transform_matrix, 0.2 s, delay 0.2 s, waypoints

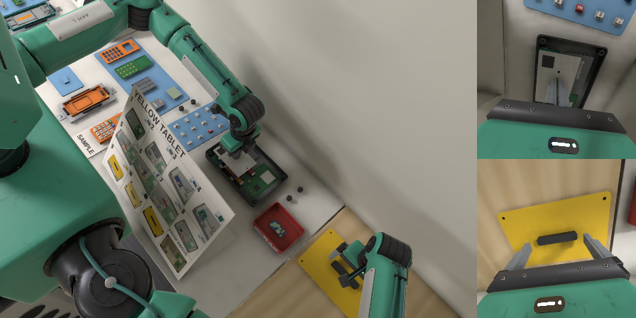R 532 -523 41, -1 0 -100, 0 100 0, 108. L 520 -73 68, -1 1 -100, 100 0 -1, 2. Base. Camera 113 -391 948, 40 30 -87, 74 -66 11
right matrix: -1.000 0.002 -0.011 0.532 0.002 1.000 -0.002 -0.523 0.011 -0.002 -1.000 0.041; gripper: 0.108
left matrix: -0.004 1.000 -0.006 0.520 1.000 0.004 0.007 -0.073 0.007 -0.006 -1.000 0.068; gripper: 0.002
base: 0.000 0.000 0.000

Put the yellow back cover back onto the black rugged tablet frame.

right matrix: -1.000 0.005 -0.016 0.533 0.005 1.000 0.004 -0.523 0.016 0.004 -1.000 0.040
left matrix: -0.007 1.000 -0.004 0.515 1.000 0.007 0.003 -0.100 0.003 -0.004 -1.000 0.048; gripper: 0.000
